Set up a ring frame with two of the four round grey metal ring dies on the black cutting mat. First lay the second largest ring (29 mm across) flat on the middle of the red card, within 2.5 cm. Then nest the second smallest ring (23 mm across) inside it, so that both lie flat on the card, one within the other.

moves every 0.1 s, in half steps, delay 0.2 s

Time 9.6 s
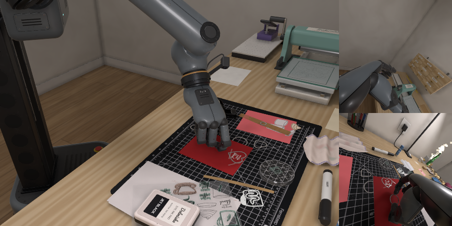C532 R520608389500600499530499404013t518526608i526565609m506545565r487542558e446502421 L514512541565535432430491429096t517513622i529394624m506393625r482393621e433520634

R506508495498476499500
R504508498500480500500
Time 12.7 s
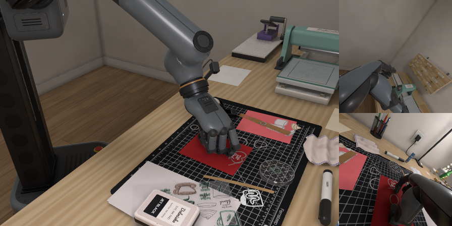C532 R522611388501600498551498414016t517524607i526568609m506544573r487541564e444503418 L514512541565535432430491429096t517513622i529394624m506393625r482393621e433520634

R488474521500520500500m500500501r500500501
R483476536500526500500
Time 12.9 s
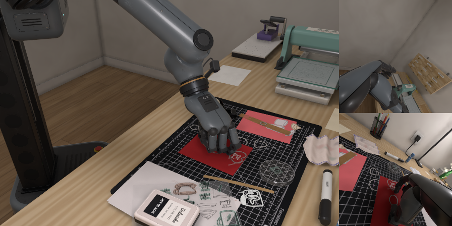C532 R522609388501600498551498414016t517524607i526568609m506544574r487540566e443503417 L514512541565535432430491429096t517513622i529394624m506393625r482393621e433520634

R476484549500530500500t500501500
R473494557500534500500e508492513
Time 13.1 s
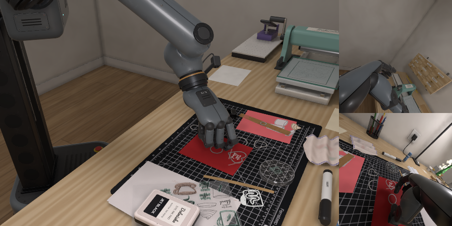C532 R521607390501600499545498410015t517524608i526568609m506544575r487540566e442501418 L514512541565535432430491429096t517513622i529394624m506393625r482393621e433520633

R472502559500536500500e513498513
R472510556502536501500e521498522
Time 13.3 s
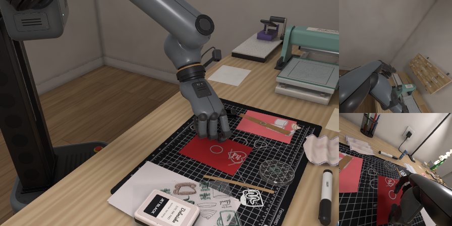C532 R518605395501600498534498406015t517524608i526567609m506544575r487540567e443498420 L513512541565535432430491429096t517513622i529394624m506393625r482393621e433520633

R476512554502532501500e523504520
R482518541501528503500e520514513
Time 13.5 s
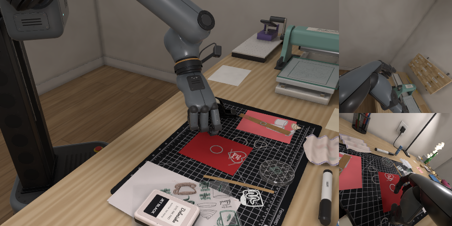C532 R515605402501600498521498402014t517525608i526567609m506544575r487540567e444498421 L513512541565535432430491429096t517513622i529394624m506393625r482393621e433520634

R488520525500522500500e519516511
R493514510500512500500
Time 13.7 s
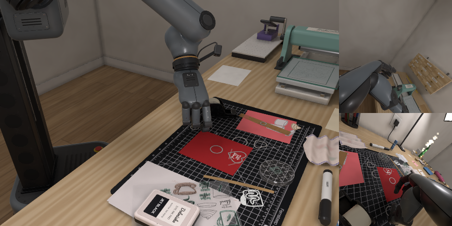C532 R513606408501600498508498400014t517525608i526567609m506544575r487540567e446498423 L513512541565535432430491429096t517513622i529394624m506393625r482393621e433520634

R499506502
R500502500
